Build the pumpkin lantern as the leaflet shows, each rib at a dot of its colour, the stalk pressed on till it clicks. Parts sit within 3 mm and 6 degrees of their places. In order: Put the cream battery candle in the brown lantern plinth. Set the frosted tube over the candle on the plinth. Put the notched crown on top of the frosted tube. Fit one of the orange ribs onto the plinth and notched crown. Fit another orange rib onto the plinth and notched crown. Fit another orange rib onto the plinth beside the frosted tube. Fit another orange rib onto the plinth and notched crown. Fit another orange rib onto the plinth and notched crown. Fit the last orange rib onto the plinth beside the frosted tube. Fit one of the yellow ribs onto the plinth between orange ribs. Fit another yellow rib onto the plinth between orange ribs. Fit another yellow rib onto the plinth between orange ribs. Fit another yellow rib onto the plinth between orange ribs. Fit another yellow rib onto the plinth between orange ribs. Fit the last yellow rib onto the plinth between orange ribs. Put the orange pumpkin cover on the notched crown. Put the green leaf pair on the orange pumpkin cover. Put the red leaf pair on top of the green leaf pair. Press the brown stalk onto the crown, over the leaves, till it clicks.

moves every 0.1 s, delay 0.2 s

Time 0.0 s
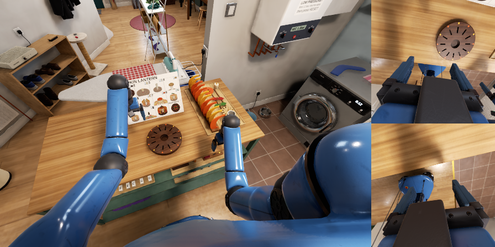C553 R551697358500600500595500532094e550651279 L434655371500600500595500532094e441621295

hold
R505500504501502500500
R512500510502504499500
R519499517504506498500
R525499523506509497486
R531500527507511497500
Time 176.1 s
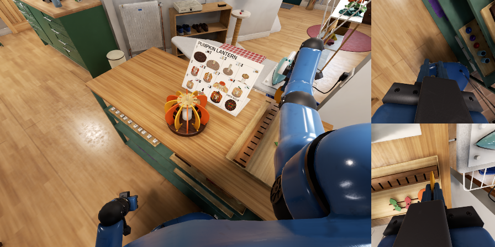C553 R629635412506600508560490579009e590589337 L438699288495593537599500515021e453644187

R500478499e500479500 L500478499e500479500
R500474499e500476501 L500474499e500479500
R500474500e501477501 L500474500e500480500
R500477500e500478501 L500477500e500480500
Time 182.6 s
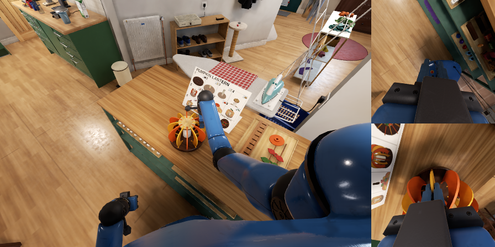C552 R523689388500600499503499400015e539637311 L438699288495593537599500515021e453644187

hold
R502497500
R506493500
R513487500
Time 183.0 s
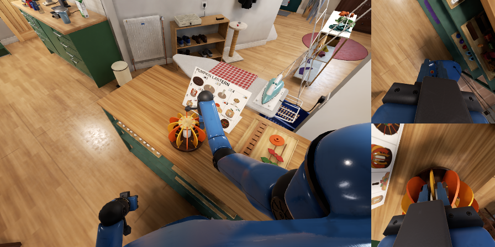C553 R524689388500600499503499400022e539637311 L438699288495593537599500515021e453644187

R520483500
R528483500500499500508
R536486499501496499500
R543491498501494498528
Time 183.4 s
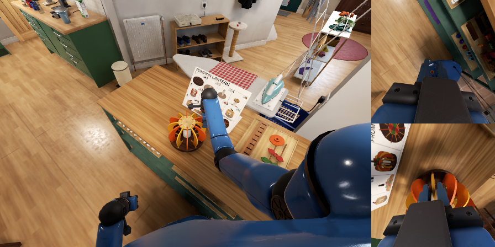C553 R531683388500600499503499400022e543637311 L438699288495593537599500515021e454644187

R549495498501492497500
R554498497501490496520
R557502496501488495500
R560505496502487495500
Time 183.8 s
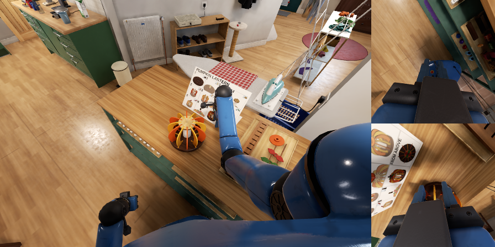C553 R551679388503600501513501401056e550639309 L438699288495593537599500515021e453644187

R563507496502486494500
R565509496501485494500
R565511496501485494500
R564513496501485493500
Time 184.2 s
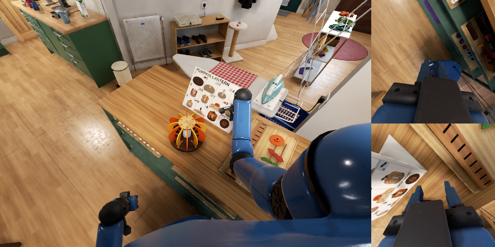C553 R578682387510599505534501406056e559640307 L438699288495593537599500515021e453644187

R564514496501484492500
R563514496500484493500
R561515496500485493500
R558516496500486493500
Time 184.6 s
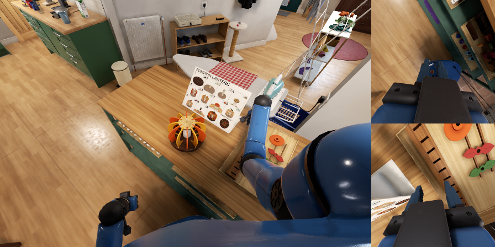C553 R607688386518598509555498417056e569638306 L438699288495593537599500515021e453644187

R554516496500487493500
R548517497500489494500
R543517498499490494500
R536516498499491495500
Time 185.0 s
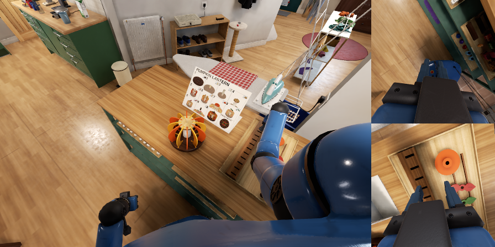C553 R632696384525596513571491430056e578634308 L438699288495593537599500515021e453644187

R528516498500493496500
R518515499500496497500
R507514501
R500511501
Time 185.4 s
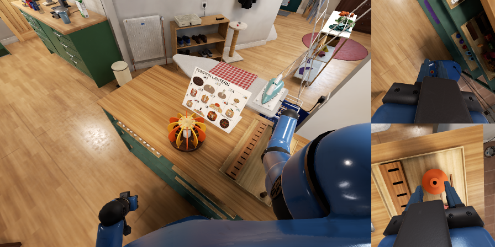C553 R647703383529594515578486439056e585629311 L438699288495593537599500515021e453644187

R498508500
R499504500
hold
R500500500
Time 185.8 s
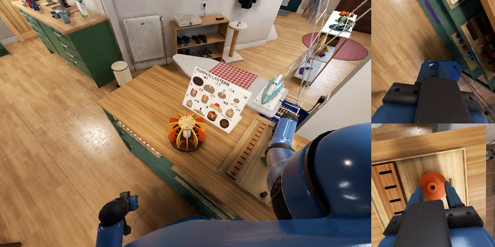C553 R648708383530594516578485440056e586627312 L438699288495593537599500515021e453644187

hold
hold
R500506502502499498500
R501513502503499497500
R501512501502500498500
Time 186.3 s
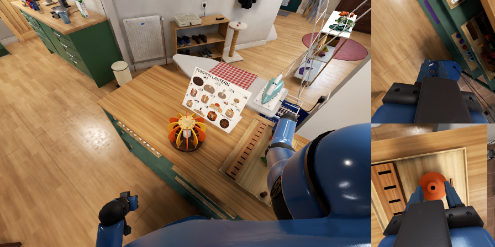C553 R648709384531594517578485440056e586627312 L438699288495593537599500515021e453644187

R501506500501500499460
R500503500500500500460
R500501499500500500460
hold
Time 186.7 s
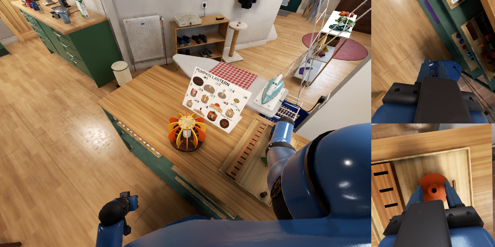C553 R648713384533593519578485440056e587626313 L438699288495593537599500515021e453644187

R500500499500500500460
R500500500500500500461
hold
hold
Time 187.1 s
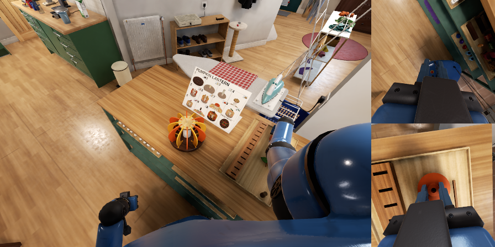C553 R648713384533593519578485440029e587626313 L438699288495593537599500515021e453644187

R500499500
R499497500
R499493501
R499487502
R496482502
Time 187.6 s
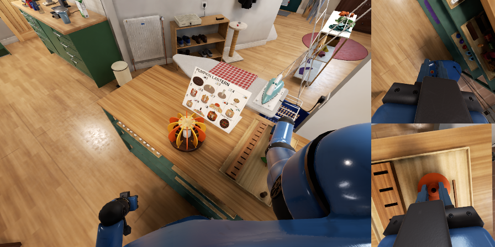C553 R648711384533593519578485440029e586627312 L438699288495593537599500515021e453644187

R485479501
R474477502
R463477503501501501500
R455477503
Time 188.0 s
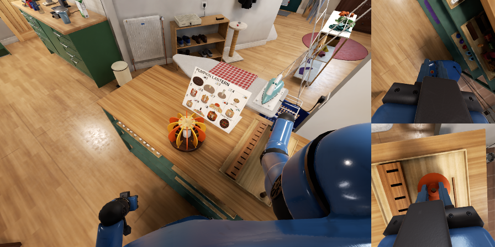C553 R641703385533593519578485440029e580634307 L438699288494593537599500515021e453644187

R447477503501501501500
R443476503501501501500
R440477503501501502500
R438478504501501502500
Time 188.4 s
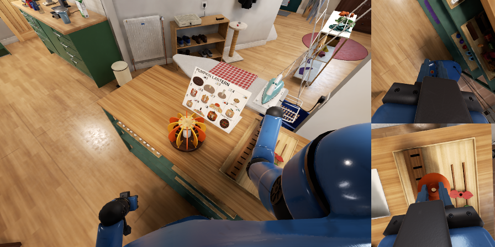C553 R619692386532593520578487438029e568642301 L438699288494593537599500515021e453644187

R438478504501501502500
R438479503501502502500
R437480503501502502500
R436481504501501502500
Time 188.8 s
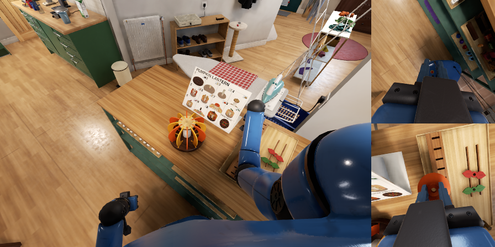C553 R592682386530593522577490436029e558645297 L438699288494593537599500515021e453644187

R436481503501501502500
R436482503501502502500
R436482504501502502500
R436482504501501502500
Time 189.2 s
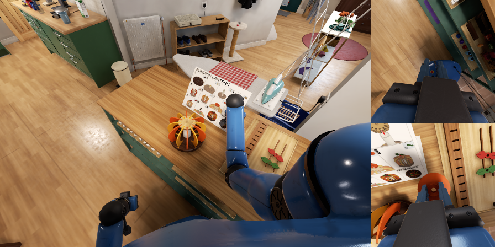C553 R564674387528593523575493435029e549645298 L438699288494593537599500515021e453644187

R435483504501501503500
R436484503501501503500
R437485503501501502500
R440487503501501501500
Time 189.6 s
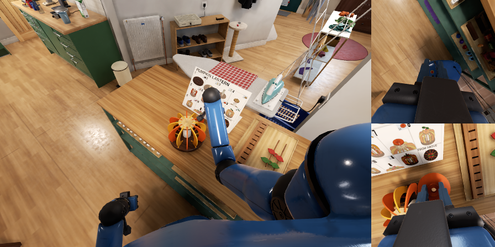C553 R535666388525594524574497433029e539642302 L438699288494593537599500515021e453644187

R444490502501501501500
R450492502501501502500
R460496502
R470500501
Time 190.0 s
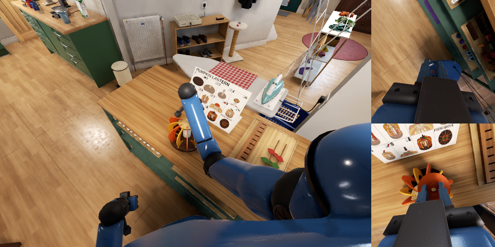C553 R511662388525594525573499432029e528637307 L438699288495593537599500515021e453644187

R484506501501500501500
R496510500
R501510500
R501508500
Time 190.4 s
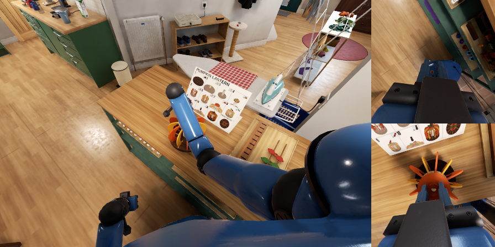C553 R502664388524594525573500432029e524636307 L438699288495593537599500515021e454644187

hold
hold
hold
R499502501
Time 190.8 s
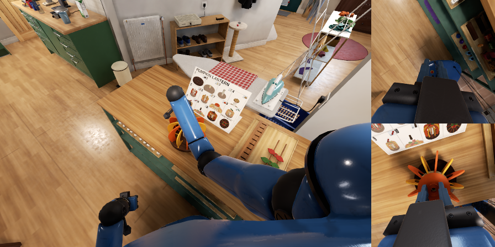C553 R502666388523594525573500432029e525636307 L438699288495593537599500515021e453644187

R499505501
R500510501
R500516500
R500519500
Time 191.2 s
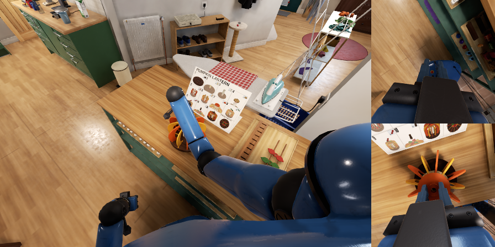C553 R502668389523594525573500432029e525636307 L438699288495593537599500515021e453644187

R500518500
R500511499
hold
R500501500
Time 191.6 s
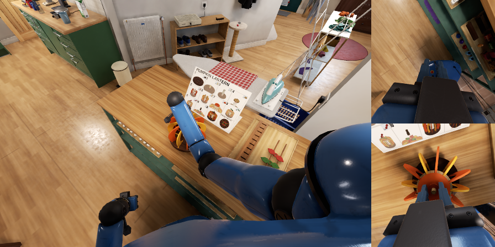C553 R502675389524594525573500431029e525637305 L438699288495593537599500515021e453644187

hold
R500501500500500500525
hold
hold
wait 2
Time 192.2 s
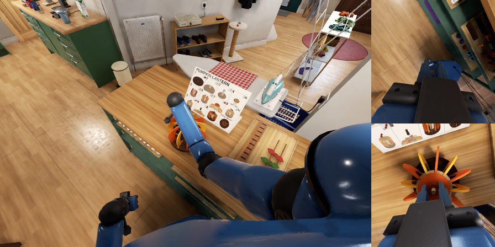C552 R502675389524594525573500432031e525637305 L438699288495593537599500515021e453644187

hold
R500500500
R500495500
R500490500
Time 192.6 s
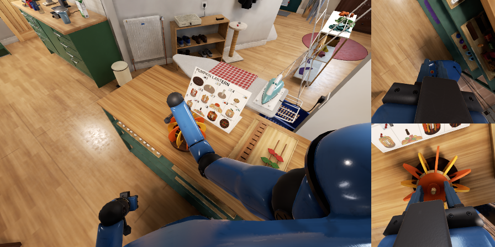C552 R502676389524594526573500432054e525637305 L438699288495593537599500515021e453644187

R500484500
R502480500
R509481497499497500500
R518485493498494500500
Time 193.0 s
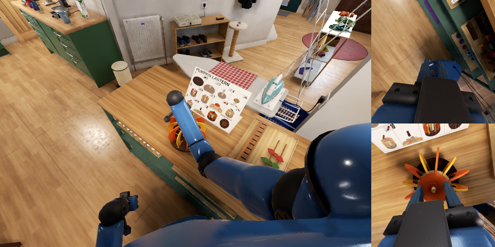C553 R502670389524594526573500432054e525637306 L438699288495593537599500515021e453644187

R528491490496491500500
R535495487495488499497
R541500484495485499500
R546505482495483499500
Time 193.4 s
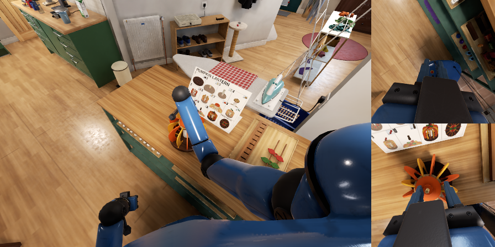C553 R512665386521595524580498440054e531640303 L438699288495593537599500515021e454644187

R550509480494482498500
R553512479493480498500
R555514478493479498500
R557516477493478498500
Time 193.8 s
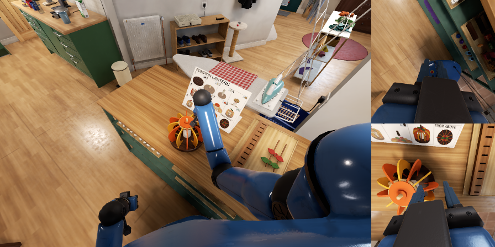C553 R533667378516596521593492464051e542646294 L438699288495593537599500515021e453644187

R558518477493477499500
R557519477493476499500
R557520477493476499500
R556521477494476499500
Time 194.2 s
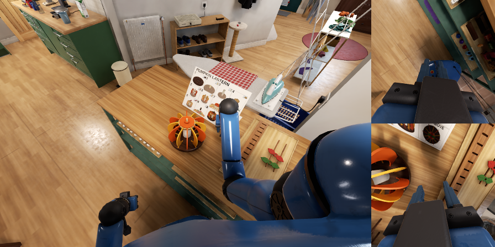C553 R558675368511598516599489499051e551650284 L438699288495593537599500515021e453644187

R556522477494476500500
R556523477494476500500
R555523477494477500500
R553524478495479500500
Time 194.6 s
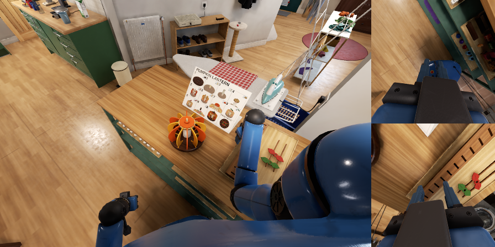C552 R584685358506599510593490537051e557651280 L438699288495593537599500515021e453644187

R550524480496480500500
R547523481496481501500
R542522483496483501500
R537522485497486501500
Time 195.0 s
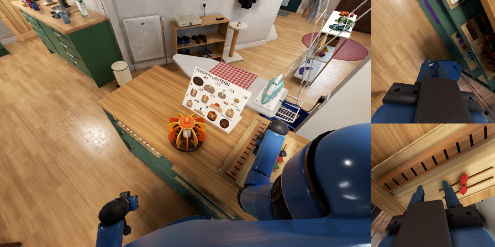C553 R607695349502600505576495565051e564650281 L438699288495593537599500515021e453644187

R530521488498489500500
R522518492498491500500
R511516496
R504514499
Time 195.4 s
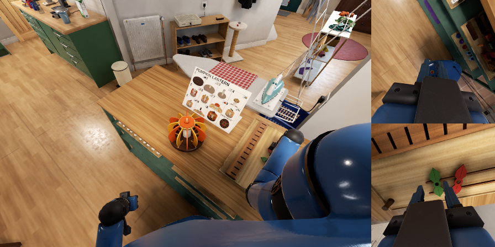C553 R622705343500600501562500579051e570648283 L438699288495593537599500515021e453644187

R500510500
R499506500
hold
hold
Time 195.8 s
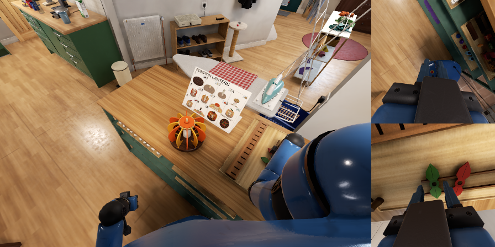C553 R624711343500600500560500580051e571648283 L438699288495593537599500515021e453644187

R500500500
hold
R500501500
R500505501
R501509503
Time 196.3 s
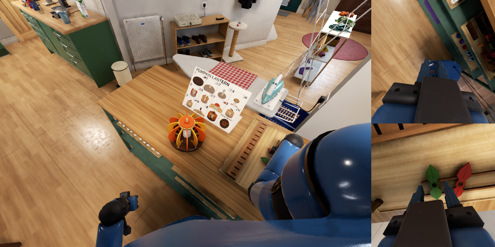C553 R624711343500600500560500580051e570648283 L438699288495593537599500515021e453644187

R501509502
R500506501500499500460
R500502500500499500460
R500501500500500500460
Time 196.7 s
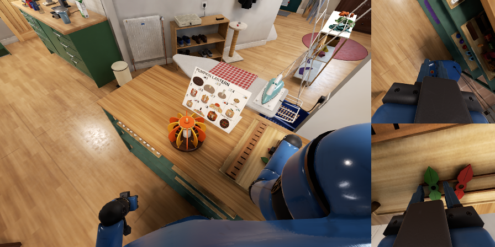C553 R624715343500600500560500580051e571647284 L438699288495593537599500515021e453644187

hold
R500500499500500500462
hold
R500500500
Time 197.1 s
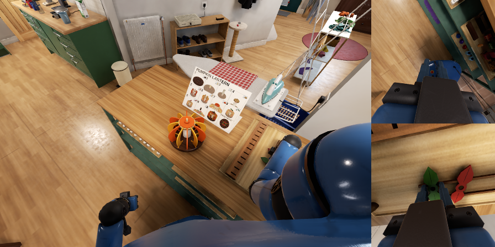C552 R624715344500600500559500581026e571647284 L438699288495593537599500515021e453644187

R500497500
R500493500
R500487500
R498482501
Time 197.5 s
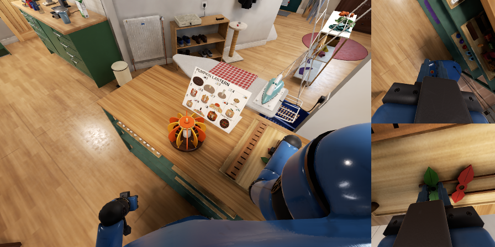C553 R624714343500600500559500581026e571647284 L438699288495593537599500515021e453644187

R488479505
R476477510501499501500
R465475515502499501500
R457474519502499501500
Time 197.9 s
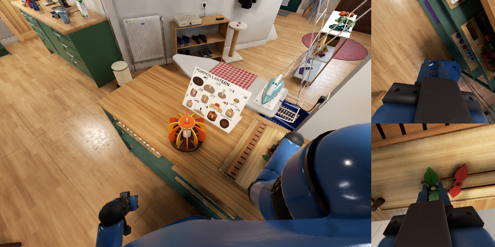C553 R620706345500600500559500581026e568648283 L438699288494593537599500515021e453644187

R450475522502499501500
R446475524502498502500
R444476524502498502500
R443476525503498502500
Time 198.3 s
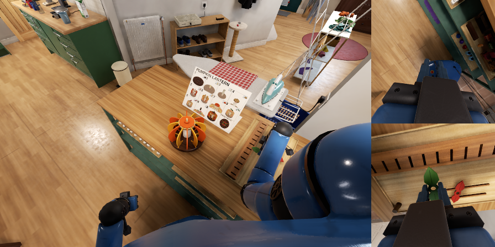C553 R601695353499600504558497582026e562650283 L438699288494593537599500515021e453644187

R442477525504498502500
R442478525503498502500
R442479525503498502500
R441480526503497502500
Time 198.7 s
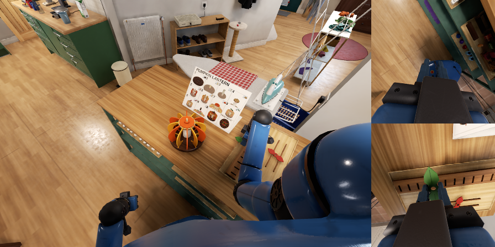C553 R575684363497600508555495583026e556649286 L438699288494593537599500515021e453644187

R441481525503497502500
R441482524502498501500
R440482524502498501500
R440483524501498501500
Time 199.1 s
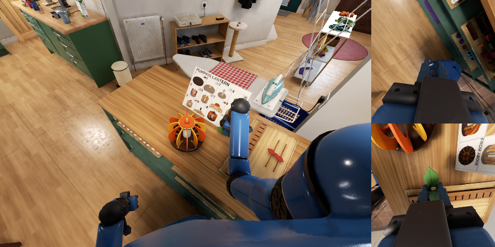C553 R549676373495599512552492585026e549647294 L438699288494593537599500515021e453644187

R442485522500498500500
R443486520499498499500
R447489516497498499500
R453493512494499498500
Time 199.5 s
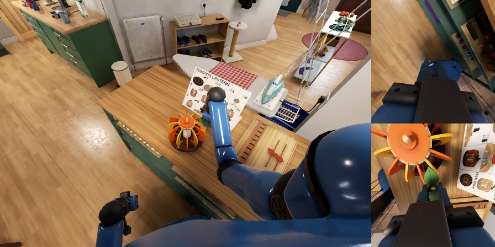C553 R523669383495599512549492587026e539641305 L438699288494593537599500515021e453644187

R462497508493499497500
R472500504493499497500
R485503501
R496505500499500500500
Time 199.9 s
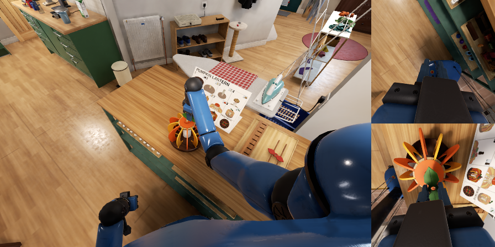C553 R503666387499600503547498588026e529632315 L438699288495593537599500515021e454644187

R501505500 L500499499
R502503500
hold
R500500500
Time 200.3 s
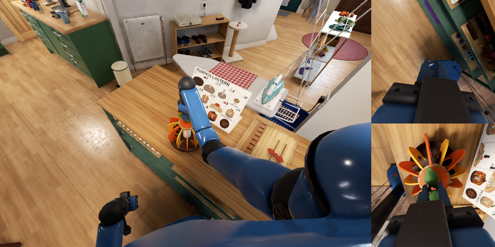C553 R501668387500600500547500588026e528631315 L438699288495593537599500515021e453644187

hold
L500500500
hold
hold
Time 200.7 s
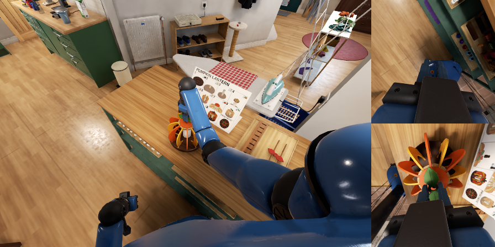C553 R501669387500600500547500588026e529632315 L438699288495593537599500515021e454644187

R501499501
R501501502
R500504501
R500512500
R500518499
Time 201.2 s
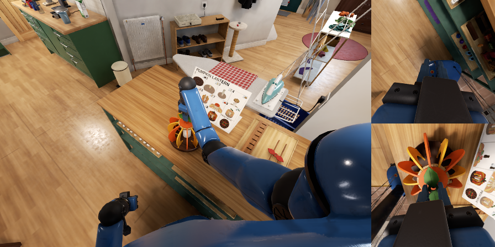C553 R501669388500600500547500588026e529631315 L438699288495593537599500515021e453644187

R500512499
R500503500
R500500500
hold
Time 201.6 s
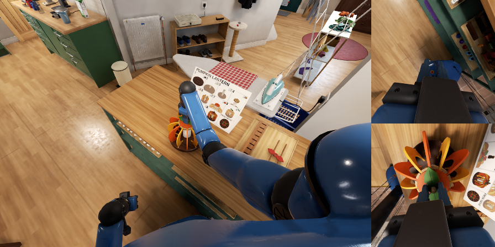C553 R501674388500600500547500588026e529632314 L438699288495593537599500515021e453644187

R500500500500500500523
hold
hold
hold
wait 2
